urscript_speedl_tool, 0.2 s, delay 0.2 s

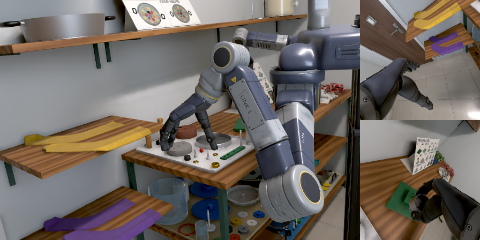R 287 286 1660, -1 100 -1, 31 1 95, 43, tips 15 13 124, 24 69 125, 6 73 125, -10 43 56, -22 42 51. L 0 284 773, 0 100 0, 93 0 -36, 96, tips 15 12 123, 21 -106 124, 4 -106 125, -13 -107 122, -28 -104 102. Base. Camera 567, -3 27 96, 100 9 0

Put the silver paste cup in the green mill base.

speedl(in_tool([-0.136, 0.157, 0.172, 0.00, 0.03, 0.32]), a=5) # right
rq_move(178) # right
set_thumb([0.000, 0.000, 0.000]) # right
set_index([0.000, 0.000, 0.000]) # right
set_middle([0.000, 0.000, 0.000]) # right
set_ring([0.000, 0.000, 0.000]) # right
set_little([0.000, 0.000, 0.000]) # right
speedl(in_tool([0.000, 0.000, 0.000, 0.00, 0.00, 0.00]), a=5) # left
rq_move(0) # left
set_thumb([0.000, 0.000, 0.000]) # left
set_index([0.000, 0.000, 0.000]) # left
set_middle([0.000, 0.000, 0.000]) # left
set_ring([0.000, 0.000, 0.000]) # left
set_little([0.000, 0.000, 0.000]) # left
set_base([0.000, 0.000, 0.00])
